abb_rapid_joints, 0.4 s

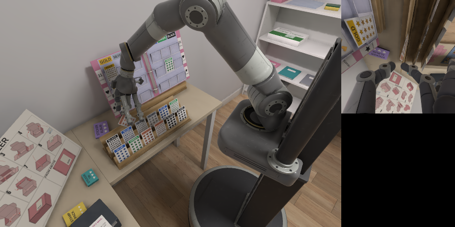R joints -38 35 -33 101 36 58 153, 628 220 933, 10 35 -93, -98 21 -3, 13, tips 0 -19 176, 30 125 157, 0 17 179, -30 122 159. Torso joints 730. Base. Camera 8 639 1558, 44 -58 -68, -81 -59 -3
MoveAbsJ [-37.8,35.4,-32.7,101.0,36.2,58.4,153.0], vmax, fine, tool0;
g_MoveTo 12.9;
Set_thumb [0.0,-19.2,176.2];
Set_index [30.3,125.0,156.6];
Set_middle [0.0,17.0,178.7];
Set_ring [-30.3,122.4,159.1];
Set_torso [730.2];
Set_base [0.0,0.0,0.0];

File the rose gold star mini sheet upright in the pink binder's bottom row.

MoveAbsJ [-36.9,37.3,-31.5,100.6,37.8,58.3,151.9], vmax, fine, tool0;
g_MoveTo 13.2;
Set_thumb [0.0,-19.4,176.3];
Set_index [30.3,124.2,156.4];
Set_middle [0.0,17.1,178.6];
Set_ring [-30.3,125.6,156.0];
